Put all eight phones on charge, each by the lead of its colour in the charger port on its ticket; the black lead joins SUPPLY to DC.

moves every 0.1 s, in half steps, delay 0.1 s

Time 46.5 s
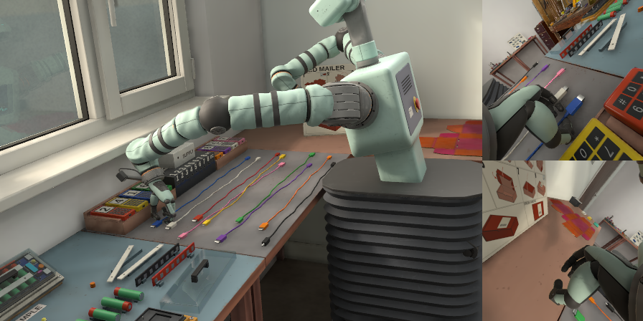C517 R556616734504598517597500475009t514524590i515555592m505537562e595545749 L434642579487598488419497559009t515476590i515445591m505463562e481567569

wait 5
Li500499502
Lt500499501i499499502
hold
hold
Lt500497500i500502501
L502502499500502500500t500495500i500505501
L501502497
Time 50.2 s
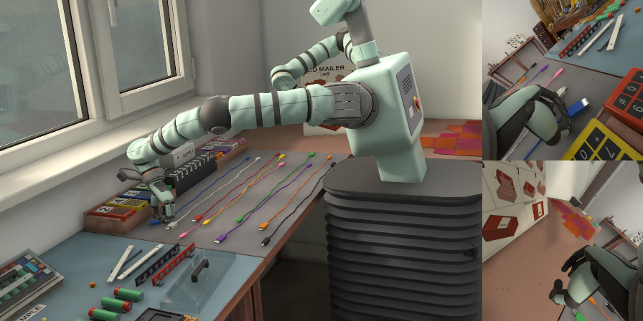C517 R556616734504598517597500475009t514524590i515555592m505537562e595545749 L434642578486598488420496560000t515469590i518457591m505463557e481567569

L512476498500508500500t501489494
L523452501500514500500t502488494i502511493
L534438507499524498500t502487493
L539438514499532498500i502512492
L536454524501534497500t502486492
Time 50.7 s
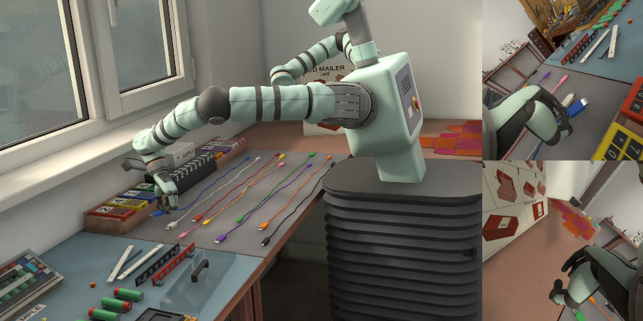C517 R556615734504598517597500475009t514524590i515555592m505537562e595545749 L438634579485598490428496569000t514469590i516457592m505463558e482558563

L532472531501534497500i503513491
L529480535499534496500t503485491i503514490m500500499
L527484537499534496500
L527488537501536497500
L527490537501536497500t503483490i504515489
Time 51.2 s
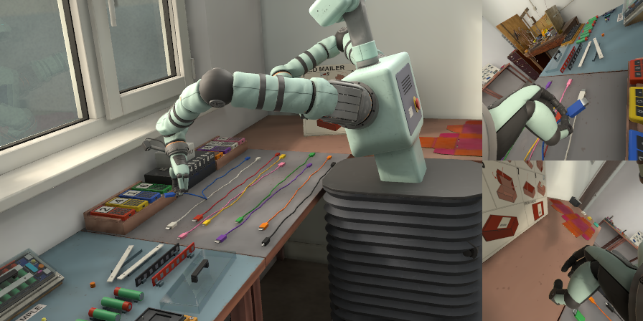C517 R556616734504598517597500475009t514524590i515555592m505537562e595545749 L447626588485599495455498589000t514469590i516457592m505463557e483548561

L524492538499534496500
L522494539499534496500t503482489i504516488
L520496540499536498500t503482488i504517487m500500499
L518498540501534497500
L518500540501534497500t503481487i504517486m500500498
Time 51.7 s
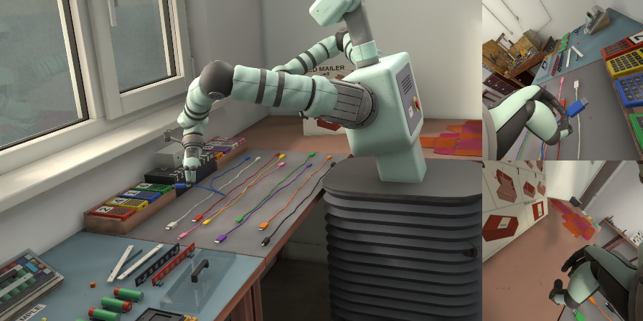C517 R556616734504598517597500475009t514524590i515555592m505537562e595545749 L453625599486599499488499599000t514468591i516457592m505463557e484544566

L516502541499536498500t503484490i504514489m500500498
L515502544499536498500i503514490m500500498
L513504544499534498500m500499498
L506512542499532498500
L496520539499528498500
